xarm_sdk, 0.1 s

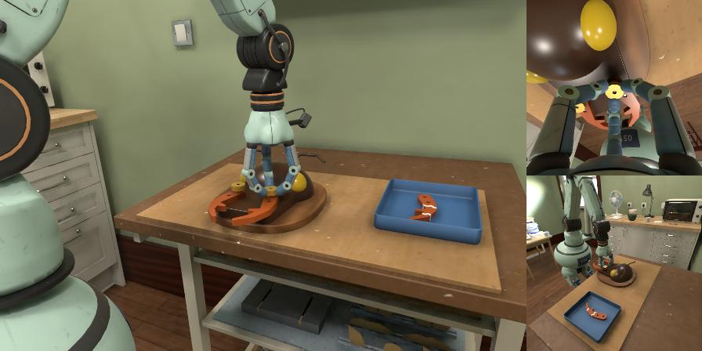R 374 -93 79, 0 0 -100, -79 -62 0, 21, tips 0 -18 146, 16 10 146, -16 10 146. Base. Camera -186 -430 331, 80 50 -33, 52 -85 -5
arm.set_servo_cartesian([374.1, -93.5, 78.5, -180.0, 0.3, -51.9])
arm.set_gripper_position(127)
arm.move_thumb(0.0, -18.2, 146.1)
arm.move_index(16.2, 9.6, 145.9)
arm.move_middle(-16.2, 9.6, 145.8)
base.move(0.0, 0.0, 0.0)

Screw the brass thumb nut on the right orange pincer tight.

arm.set_servo_cartesian([373.9, -93.5, 78.6, -180.4, 0.0, -80.4])
arm.set_gripper_position(39)
arm.move_thumb(0.0, -2.5, 139.2)
arm.move_index(-2.8, -0.9, 135.0)
arm.move_middle(1.4, -2.0, 135.6)
